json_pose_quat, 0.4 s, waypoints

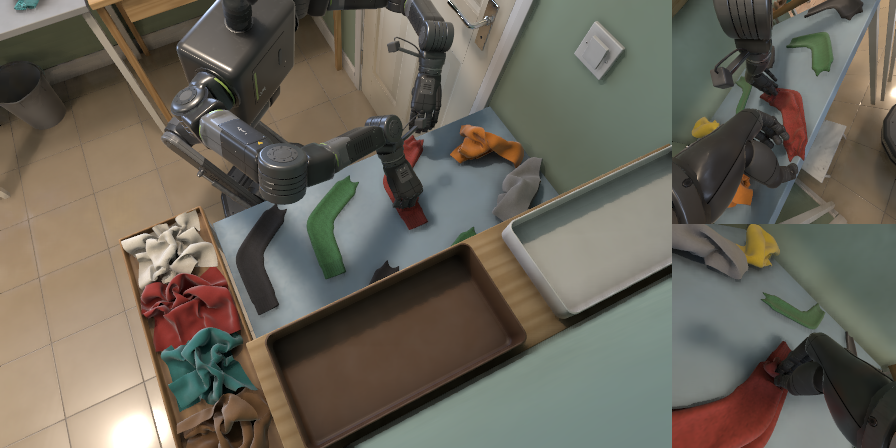R 570 -92 27, 5 -2 -100, 87 -49 5, 0, tips 15 40 126, 19 53 126, 4 50 127, -13 47 122, -28 49 109. L 492 119 78, 0 0 -100, -33 94 0, 39, tips 15 -20 124, 21 -74 125, 4 -74 125, -13 -75 122, -27 -77 109. Base. Camera 668 -619 1043, -21 34 -92, 88 47 -3
{"right": {"position": [0.570, -0.092, 0.027], "rotation": [0.022, 0.863, 0.504, 0.014], "gripper": 0.000, "thumb": [0.015, 0.040, 0.126], "index": [0.019, 0.053, 0.126], "middle": [0.004, 0.050, 0.127], "ring": [-0.013, 0.047, 0.122], "little": [-0.028, 0.049, 0.109]}, "left": {"position": [0.492, 0.119, 0.078], "rotation": [0.000, -0.168, 0.986, 0.001], "gripper": 0.039, "thumb": [0.015, -0.020, 0.124], "index": [0.021, -0.074, 0.125], "middle": [0.004, -0.074, 0.125], "ring": [-0.013, -0.075, 0.122], "little": [-0.027, -0.077, 0.109]}, "base": [0.000, 0.000, 0.000]}

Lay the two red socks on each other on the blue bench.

{"right": {"position": [0.571, -0.094, 0.026], "thumb": [0.019, 0.074, 0.110], "index": [0.020, 0.034, 0.118], "middle": [0.005, 0.038, 0.121], "little": [-0.028, 0.050, 0.109]}, "left": {"index": [0.021, -0.073, 0.125], "middle": [0.004, -0.075, 0.125]}, "base": [0.000, 0.000, 0.001]}
